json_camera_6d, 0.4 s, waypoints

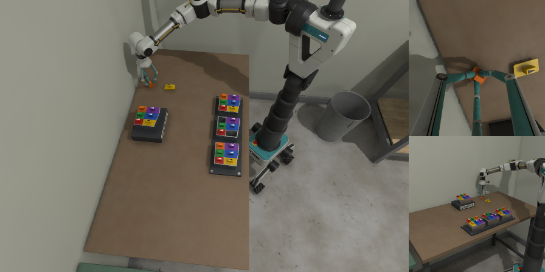R -340 -336 1422, 0 51 86, 64 66 -39, 11, tips 0 -11 199, 11 6 200, -12 7 200. Base. Camera 1946, 0 -50 -86
{"arm": {"position": [-0.340, -0.336, 1.422], "rotation": [0.768, -0.551, 0.326, 0.640, 0.663, -0.389], "gripper": 0.011, "thumb": [0.000, -0.011, 0.199], "index": [0.011, 0.006, 0.200], "middle": [-0.012, 0.007, 0.200]}, "base": [0.000, 0.000, 0.000]}

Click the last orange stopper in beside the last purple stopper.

{"arm": {"position": [-0.318, -0.344, 1.376], "rotation": [0.741, -0.579, 0.340, 0.672, 0.638, -0.376], "gripper": 0.000, "thumb": [0.000, 0.002, 0.195], "index": [-0.005, -0.003, 0.193], "middle": [0.003, -0.002, 0.193]}, "base": [0.000, 0.000, 0.000]}
